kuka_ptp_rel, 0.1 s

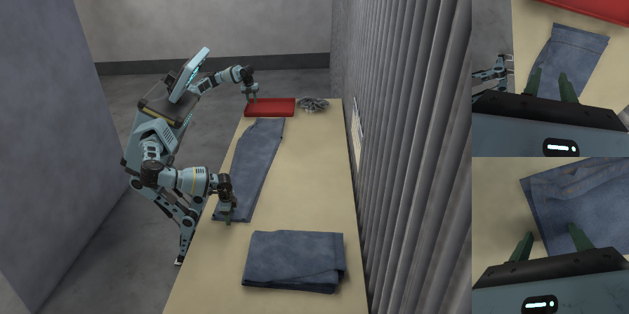R joints -41 110 54 94 99 -69 21, 489 -464 15, 0 7 -100, 1 100 7, 70. L joints 115 79 -68 106 92 -102 -64, 455 463 181, 9 0 -100, 100 -3 9, 35. Torso joints 363. Base. Camera 873 -1627 1127, -22 81 -54, 97 20 -10

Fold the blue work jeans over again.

R: PTP_REL {A1 -0.03, A2 0.09, A3 -0.04, A4 0.17, A5 -0.01, A6 0.11, A7 0.41}
R: GRIP(63.9)
